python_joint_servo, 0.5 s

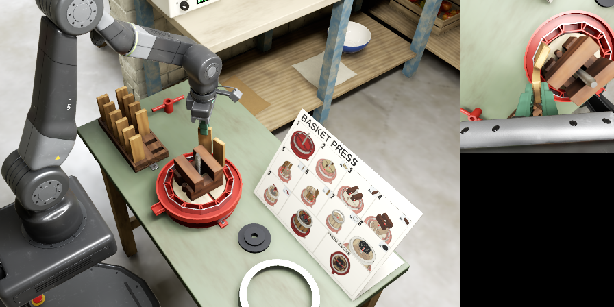R joints -5 32 93 0 55 50, 516 -21 201, 0 0 -100, -71 -71 0, 11. Torso joints 480. Base. Camera -5 -865 1210, 39 54 -75, 82 -58 1
arm.servo_j([-0.095, 0.557, 1.623, 0.003, 0.961, 0.876])
arm.gripper.move(0.011)
torso.move(0.480)
base.move(0.000, 0.000, 0.000)

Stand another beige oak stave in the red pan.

arm.servo_j([-0.094, 0.584, 1.641, 0.003, 0.916, 0.875])
arm.gripper.move(0.000)
